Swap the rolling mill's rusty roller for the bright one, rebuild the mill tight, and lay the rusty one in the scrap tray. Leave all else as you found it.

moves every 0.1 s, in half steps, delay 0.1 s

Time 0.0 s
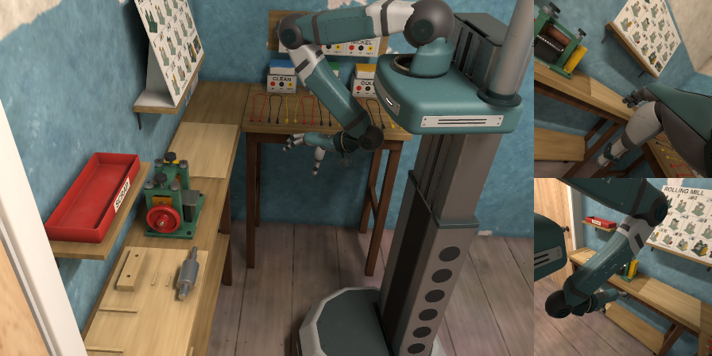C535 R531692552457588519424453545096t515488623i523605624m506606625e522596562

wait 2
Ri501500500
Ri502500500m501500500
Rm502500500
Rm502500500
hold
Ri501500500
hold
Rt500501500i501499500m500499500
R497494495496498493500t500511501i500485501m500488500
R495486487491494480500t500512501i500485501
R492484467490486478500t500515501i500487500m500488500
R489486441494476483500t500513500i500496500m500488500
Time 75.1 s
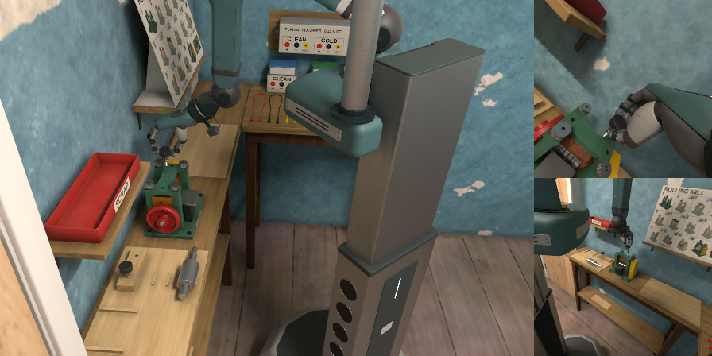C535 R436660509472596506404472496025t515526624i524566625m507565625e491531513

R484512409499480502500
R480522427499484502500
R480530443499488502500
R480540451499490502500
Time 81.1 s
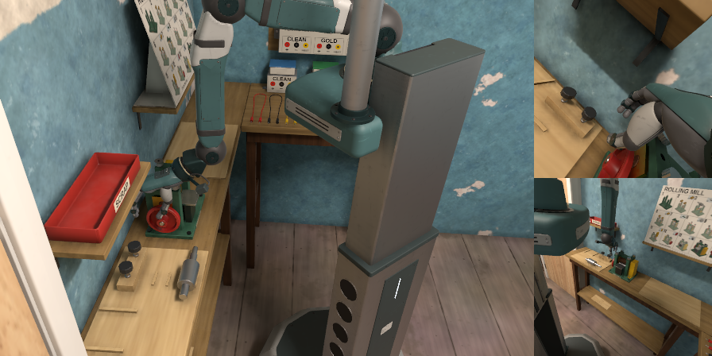C535 R430687480471595490405470488043t515518624i523575625m507576625e481558493

R508490517502502501500
hold
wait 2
Rt505502501i501504501
Rt528515499i502521499m500513503
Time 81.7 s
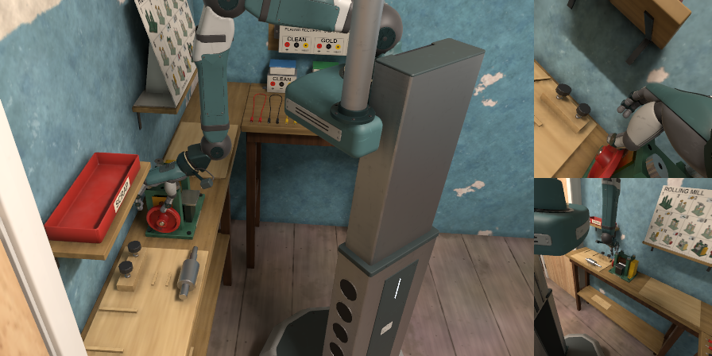C535 R431685483470595492406469489043t515518624i523575625m507576625e481556495

Rt549537487i502542492m500539501
Rt548557469i502558475m499560490
Rt523566456i501546474m498560476
Rt495554460i500524483m498539477
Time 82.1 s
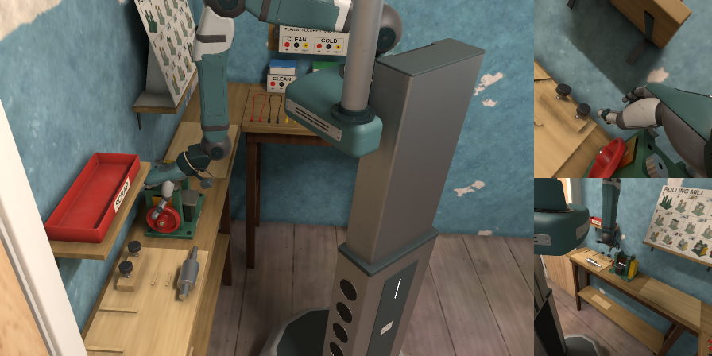C535 R431685483470595492405469489051t562549614i526616618m507613627e481556495

Rt485532477i500509492
Rt492510492i499499501m499504497
Rt496494505i494477518m498487508
Rt493478513i491445529m499434515
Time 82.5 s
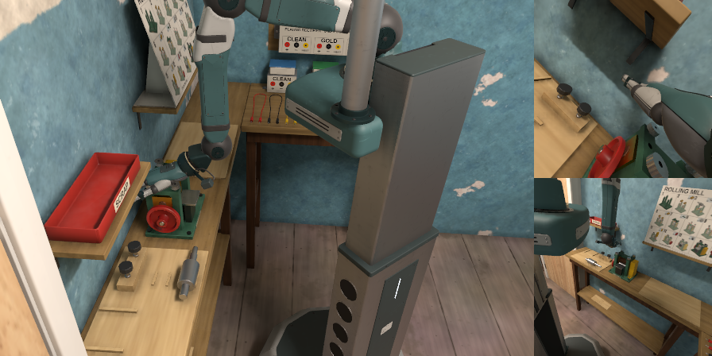C535 R432685483470595492405470489028t560601575i526641600m505647609e481556495

Rt481465512i492419522m500402485
Rt470456501i497431508m502417459
Rt471465495i500461498m501460455
Rt481476494i500488498m501491477
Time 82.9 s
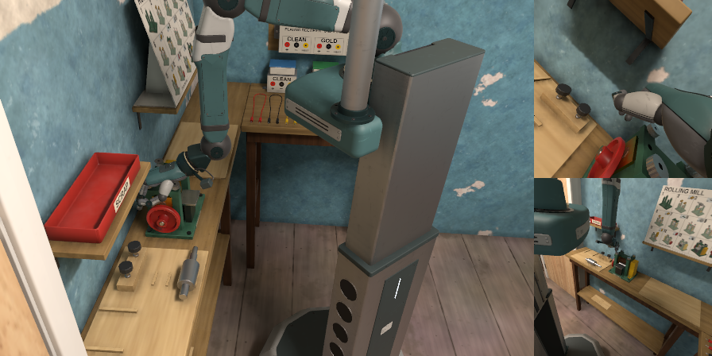C535 R431685483470595492405469489000t542570588i517565628m505553602e481556495

Rt490488496m501498493
Rt496495497i500497499m500499495
R506488509500502502500t497497498i500495499
R514470523501504504500i500495499m500500497
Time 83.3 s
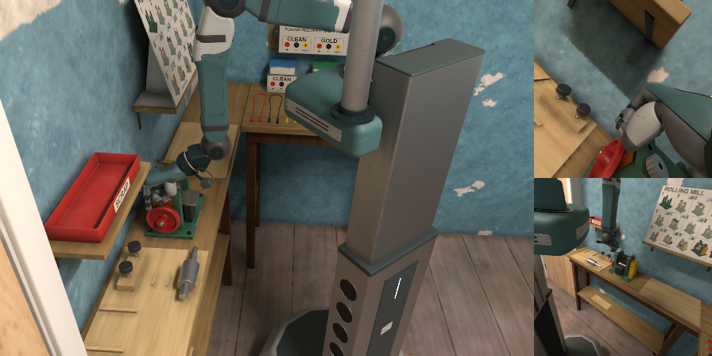C535 R431685483470595492405469489000t523546581i517553626m506543577e481556495

R519460536501504506500i501496499
R520458540501506506500i500498499
R523464544503506505500
R524472548504508507500
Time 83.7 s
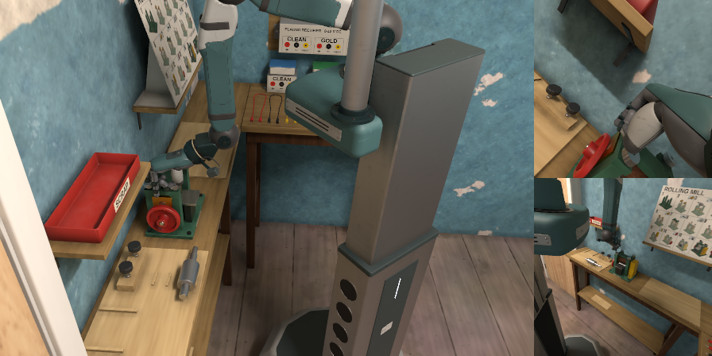C535 R435677489466594493406466492000t521544580i518547624m506543575e483549499

R524486548504508507500
R521504544503508505500i500502501
R514518532
R506520515
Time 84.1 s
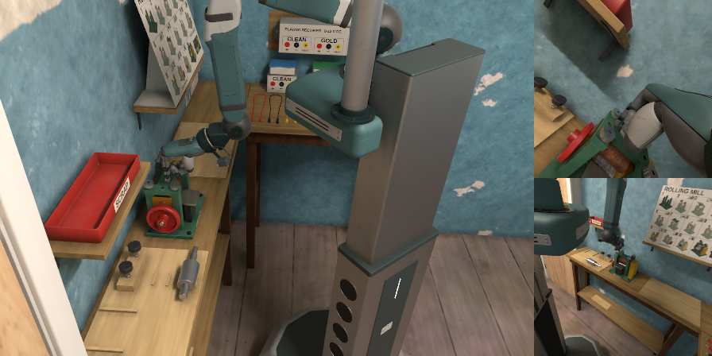C535 R440674499462592498408461496000t521544580i518545624m506543575e483548505

R501514504
R502508501500500500500
hold
hold
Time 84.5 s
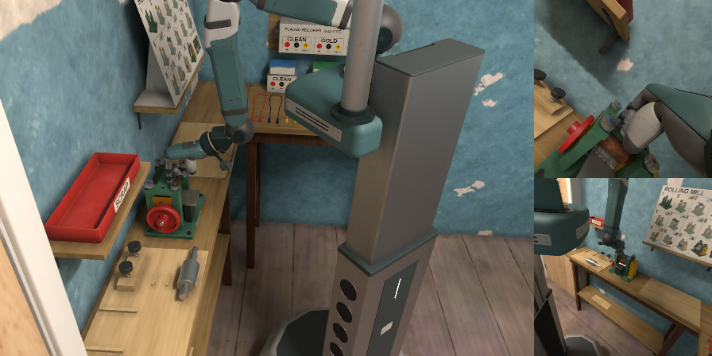C535 R441677501461592499408461497000t521544580i518547624m506543575e482551506

hold
R504498483500496500500
R510498467500492500500
R512500466500492500500
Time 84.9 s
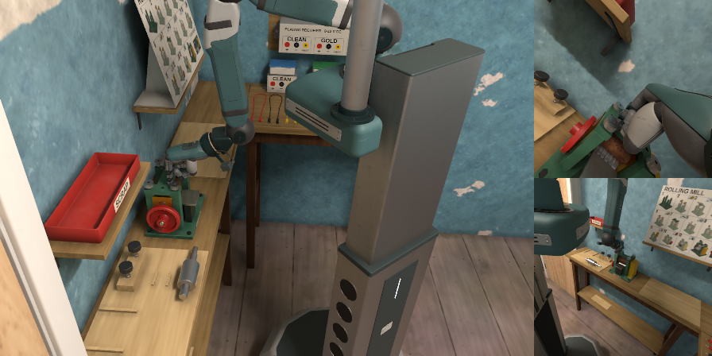C535 R441677499461592498408461495000t521544580i517549625m506543575e482551505

R514500474500494500500i500497499
R520500481500496500500
R528500487500496500500
R537500499i501494498
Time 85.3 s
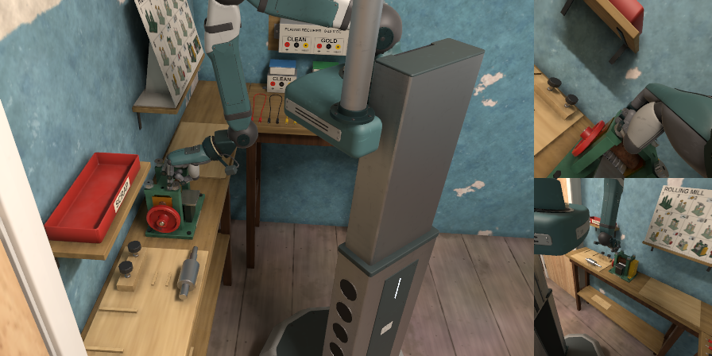C535 R444677493461592496408461491000t521544580i516553626m506543575e482551501

R540500513500502500500i501493498
R530500536500508500500i501492497
R512500555500512500500
R480502544500512500500i500501500
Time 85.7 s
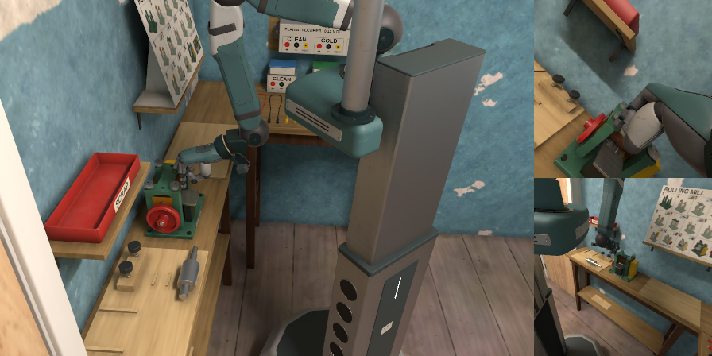C535 R450677498461592498408461494000t521544580i518545623m506543575e482552503

R456502521
R458498498500500500500i500501501
R471498482500496500500
R486498475500494500500i500499500
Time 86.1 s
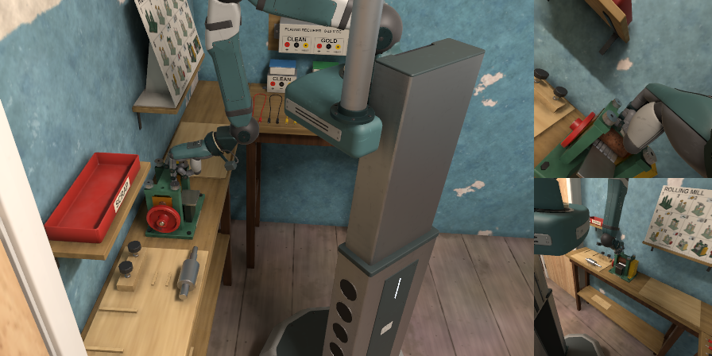C535 R443677501461592499408461497000t521544580i518546624m506543575e482552507

R499500471500494500500i500501500
R507500471500494500500
R514500474500494500500i500498499
R522500482i500496499
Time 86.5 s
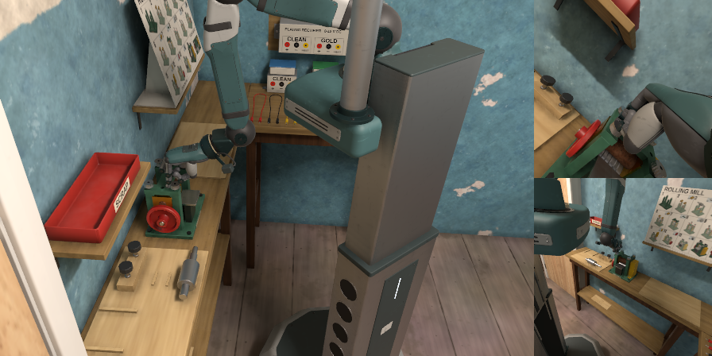C535 R442677495461592497408461493000t521544580i517551625m506543575e482551503

R530500488500496500500i500496499
R539500499
R542500512500502498500i501494498
R531500535500508498500i501493498
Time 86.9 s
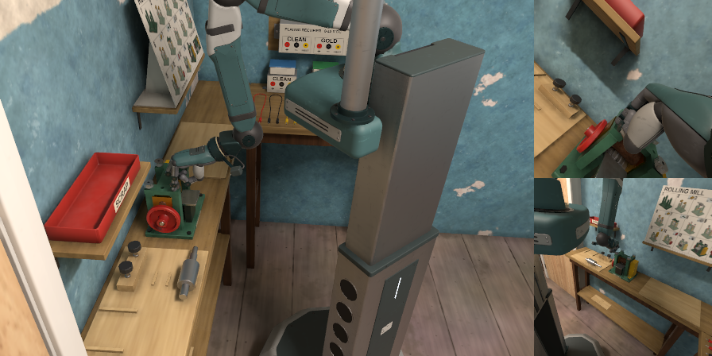C535 R447677493461592496409460490000t521544580i517553626m506543575e482552501

R514500558500512500500
R483500547500512500500i500499500
R456500523i500501500
R453500501i500502501
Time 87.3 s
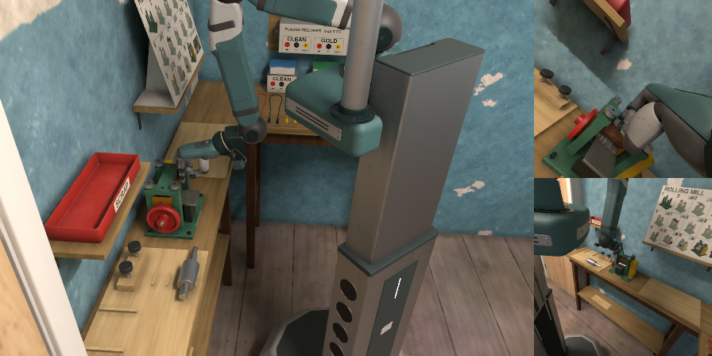C535 R447677502461592498408461498000t521544580i518546624m506543575e481552506

R466498494500498500500i500502501
R481498497i500502501
hold
R500500498
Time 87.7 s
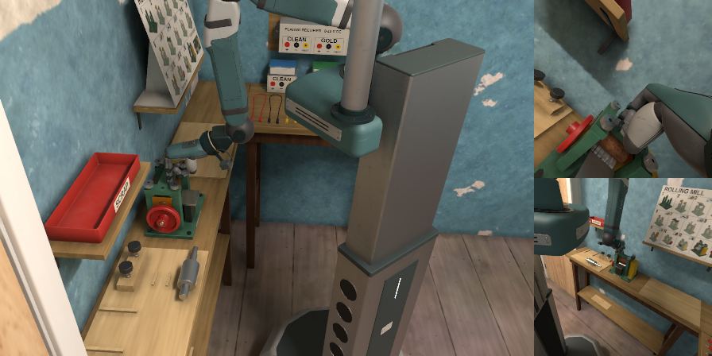C535 R440677501461592499408461497000t521544580i518548624m506543575e482551507

hold
hold
hold
R506500484500496500500
R512500466500492500500
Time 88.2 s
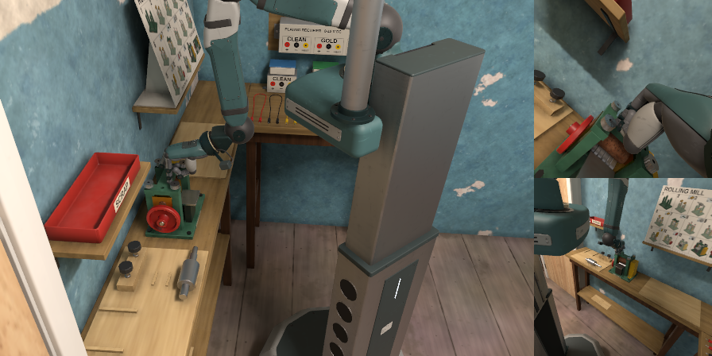C535 R440677501461592499408461497000t521544580i518547624m506543575e482551506

R512500466500492500500
R514500474500494500500i500497499
R520500483500496500500
R528500489500496500500i500494498
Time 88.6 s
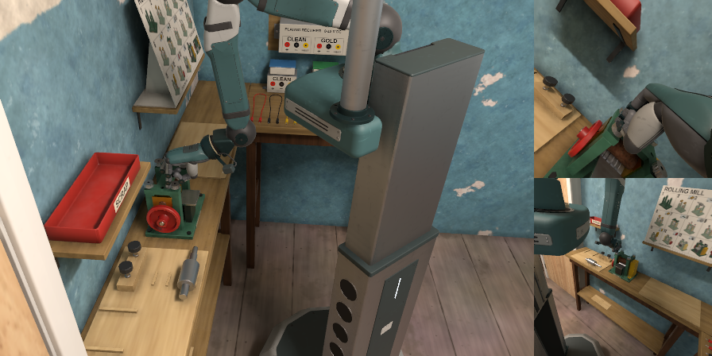C535 R442677495461592497408461492000t521544580i517552626m506543575e482551502

R537500499
R540500513500502500500i501492498
R530500538500508500500i501493498
R511500553500512500500
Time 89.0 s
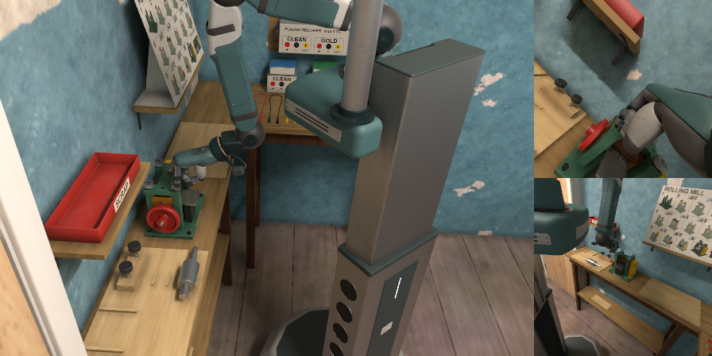C535 R449677493461592496408461491000t521544580i517548625m506543575e482552501

R480500542500510500500i500501501
R456500523500506500500
R457498500i499503501
R471498482500496500500
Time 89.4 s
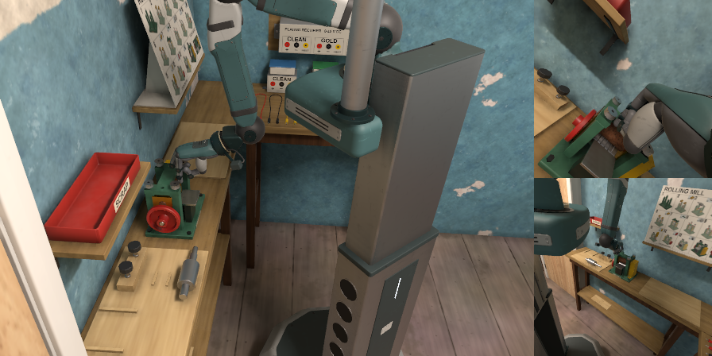C535 R445677502461592499408461497000t521544580i518546624m506543575e481552507

R487498474500494500500
R499500471500494500500
R506500474500494500500
R513500476500494500500i501496499
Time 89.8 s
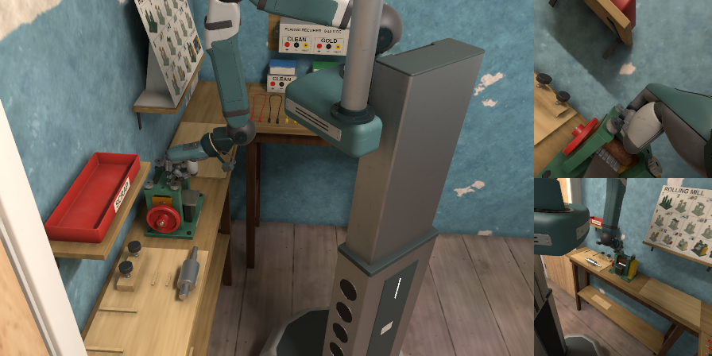C535 R441676498461592497408461494000t521544580i517551626m506543575e482551504

R520500481
R528500489500496500500i501494498
R537500499i501493498
R542500512500502498500
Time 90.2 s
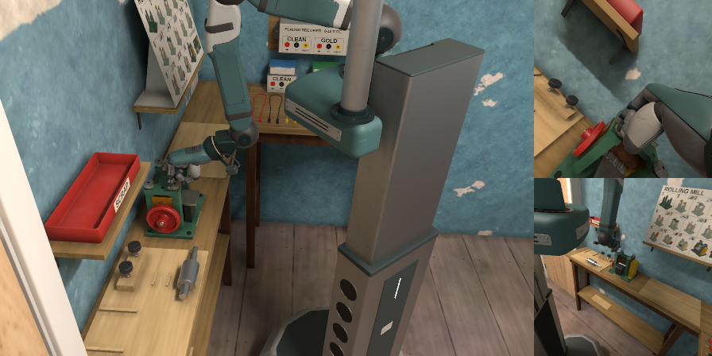C535 R444676493461592496409460491000t521544580i517553626m506543575e482551501

R531500535500508498500i500494498
R514500556500512500500i500492497
R480500546500510500500i500499500
R456500523500506500500
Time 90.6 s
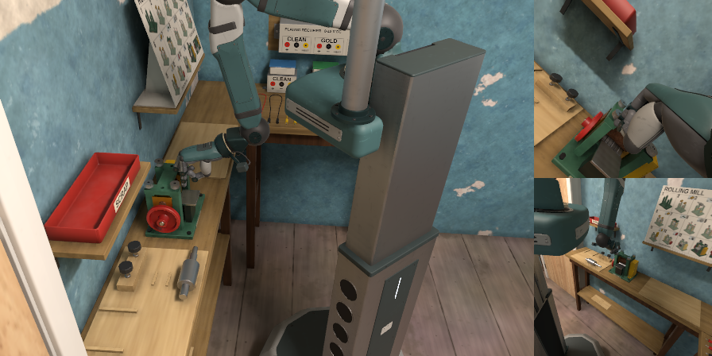C535 R450676499461592498408461495000t521544580i518545624m506543575e482552505

R458500498500500500500
R473498482500496500500
R487498474500494500500i500502501
R499500471500492500500i500502501
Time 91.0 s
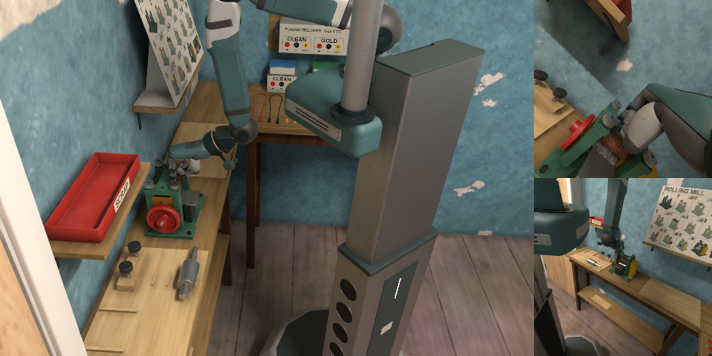C535 R442676501461592498408461496000t521544580i518546624m506543575e482551506

R507500471500494500500
R512500474500494500500i500497499
R522500482500494500500
R530500488i500495498
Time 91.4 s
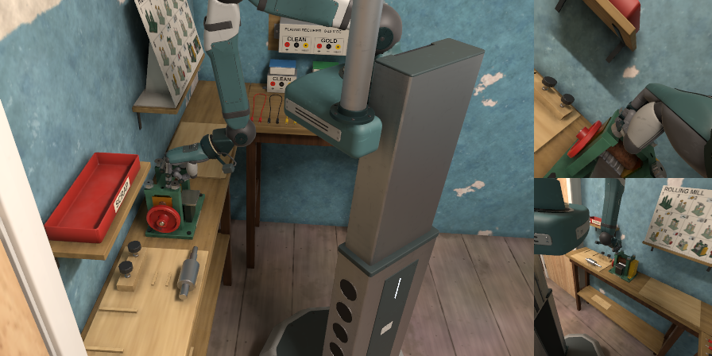C535 R442676495461592497408461492000t521544580i517552626m506543575e482551502

R537500499i501494498
R542500512500502500500i501493498
R533500535500508500500i501494498
R516500556500512498500
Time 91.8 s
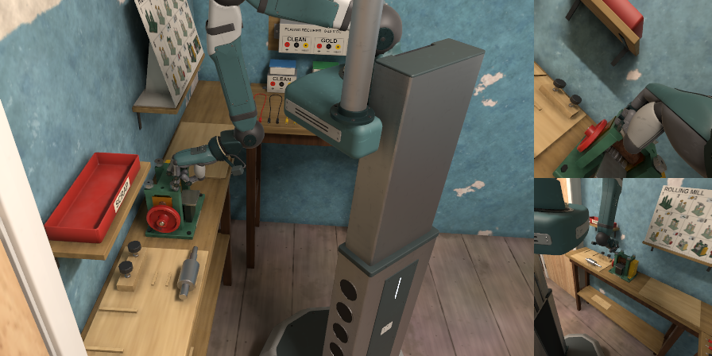C535 R448676493461592496409460491000t521544580i517548625m506543575e482552501

R482500546500512498500i500501500
R456500521i499503501
R456500497502500500500
R471498482500496500500i500501500
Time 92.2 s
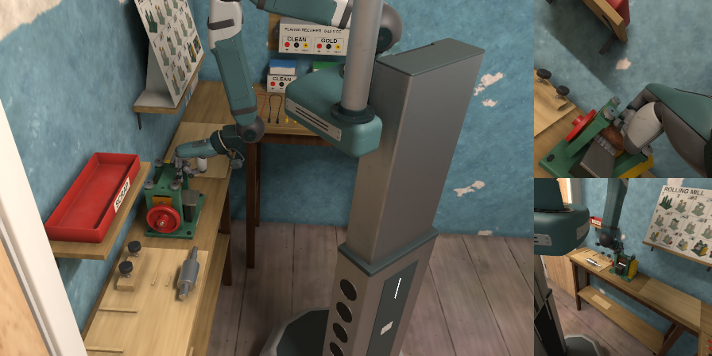C535 R446676502461592499408461498000t521544580i518546624m506543575e482551507

R487498474500494502500i500501500
R499500471500492502500i500499500
R508500473500494500500
R513500476500494500500i500497499
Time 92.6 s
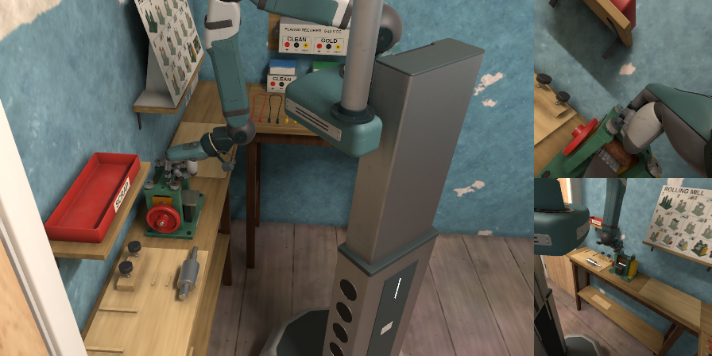C535 R441676498461592498408461494000t521544580i517551625m506543575e482551504

R520500483
R528500489500496498500i501494498
R537502499500498498500
R542500512500502500500
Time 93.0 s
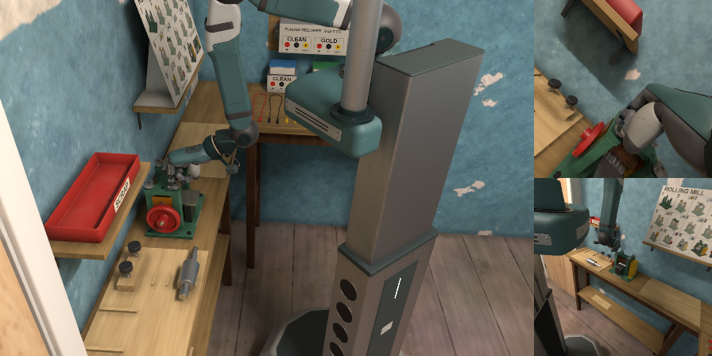C535 R444676493461592496408461491000t521544580i516552626m506543575e482551501

R533500535500508500500
R515500554500512500500i500497499
R482500546500512500500i500501500
R456502523
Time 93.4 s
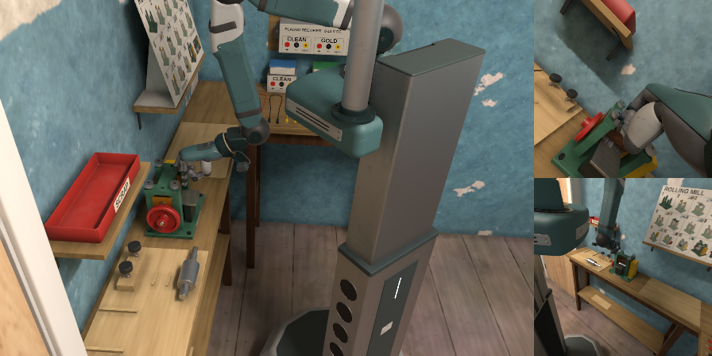C535 R450676499461592498408461495000t521544580i518545624m506543575e482552505

R453500503
R464498495500498500500
R480498495i499504502
R493498498
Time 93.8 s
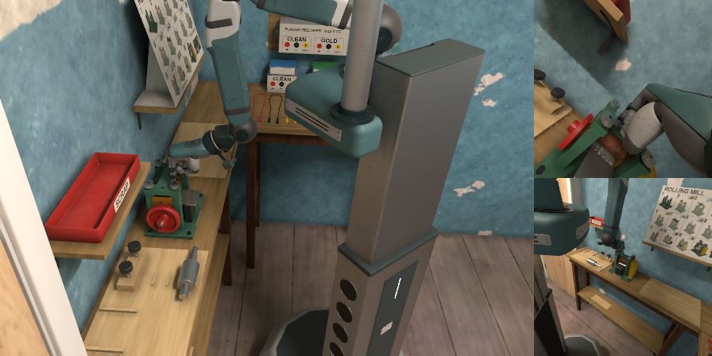C535 R441676502461592499408461497000t521544580i518545623m506543575e482551507

Ri500502501
Ri500501500
R501500498
R506500482500496500500
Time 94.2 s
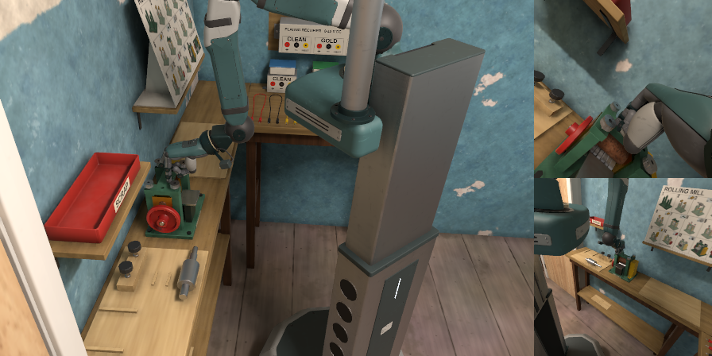C535 R440676501461592499408461497000t521544580i518548624m506543575e482550506

R511500468500492500500i500499500
R513500468500492500500i500498500
R514500474500494500500
R520502481500496500500i500497499
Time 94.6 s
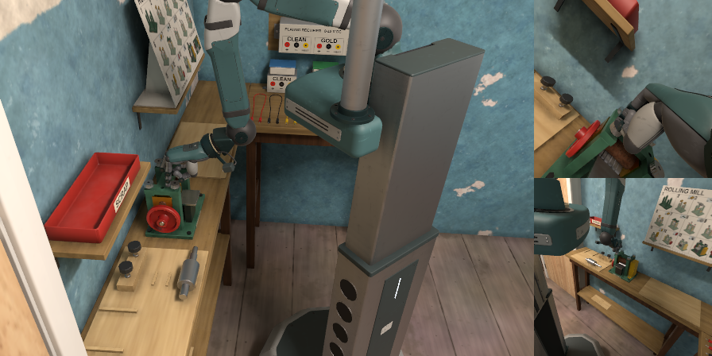C535 R442676495461592497408461492000t521544580i516552626m506543575e482551503

R528502489500496498500i501496499
R535500500
R538500513500502500500i502490497
R531500535500508500500i501489497
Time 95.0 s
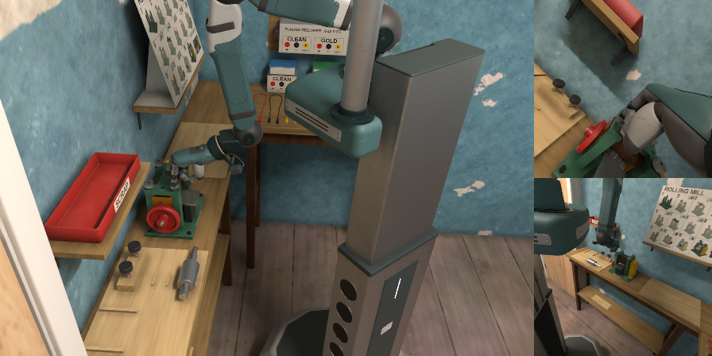C535 R447676493461592496408461490000t521544580i517555627m506543575e482551501

R516500556500512500500
R482502552500512500500
R455500528500508500500i500501500
R456498497500500500500
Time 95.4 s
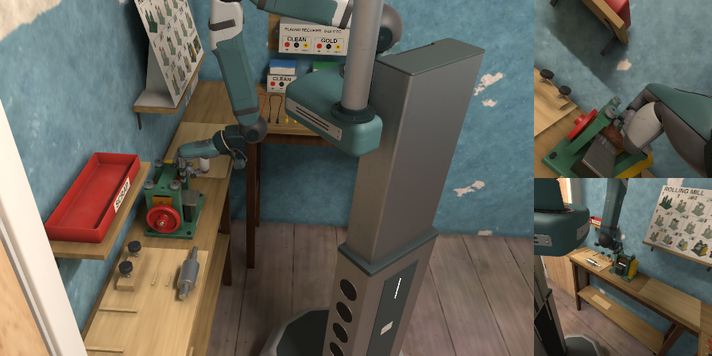C535 R447676502461592499408461497000t521544580i518544623m506543575e482552506

R470498479500496500500
R488498476500494500500i499505502
R501500471500494500500i499502501
R509500469500494500500i499502501
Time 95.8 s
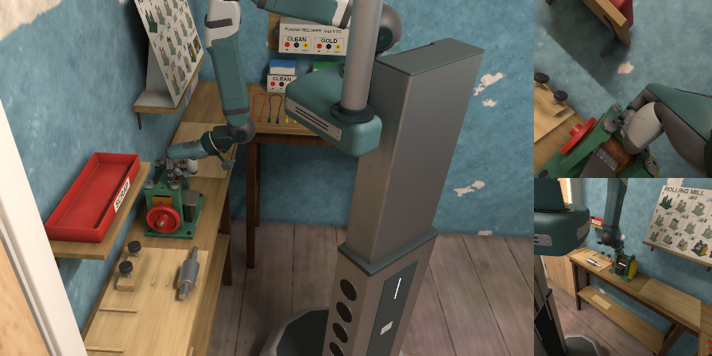C535 R441676499461592497408461495000t521544580i517549625m506543575e482550505

R514500474500494500500i500498499
R521500485500494500500i501496499
R527500491
R537502499
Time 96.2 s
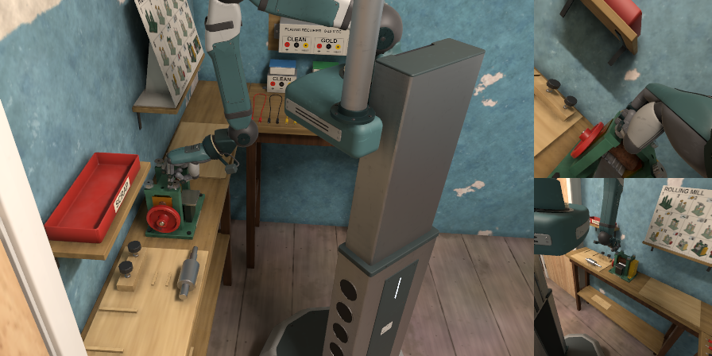C535 R444676493461592496409460491000t521544580i517551626m506543575e482551501

R540502513500502498500i500494498
R529500534500508500500
R510500549500512500500i500499500
R481500542500510500500i500501500
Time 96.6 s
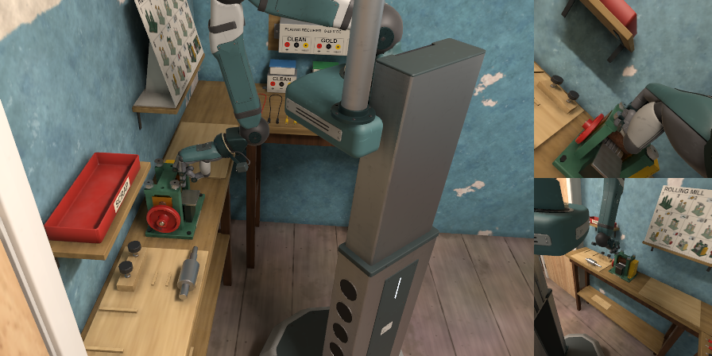C535 R450676498461592497408461494000t521544580i517546624m506543575e482551503

R458500523500506500500
R459500500500500500500
R469500481500496500500
R485498473500494500500i500502501
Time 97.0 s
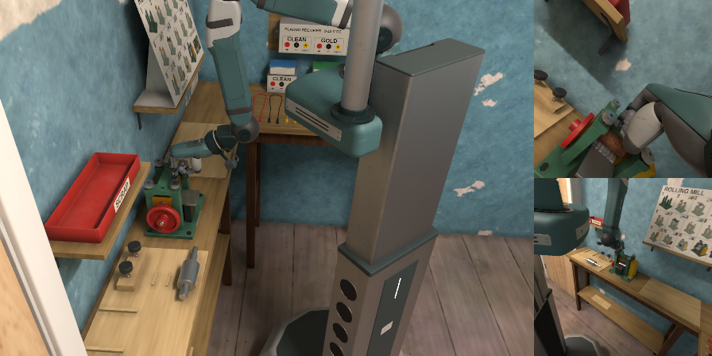C535 R443676501461592498408461497000t521544580i518545624m506543575e482551507

R502500473502492500500
R510502475502494500500i499502501
R515502476500494500500i500499500
R520500481i500497499
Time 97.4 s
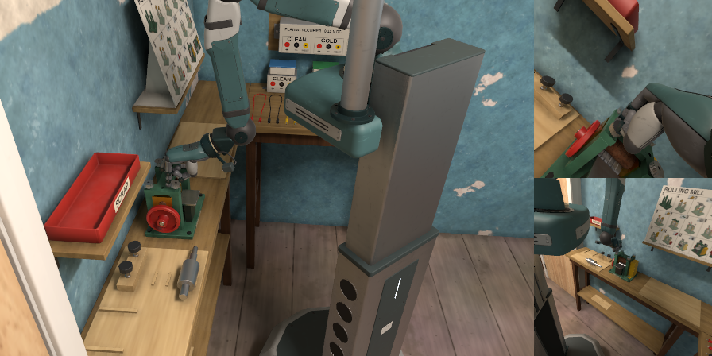C535 R442676496461592497408461492000t521544580i517551626m506543575e482550503

R528500489500496500500
R535500500
R538502511500502498500
R529502534500508498500
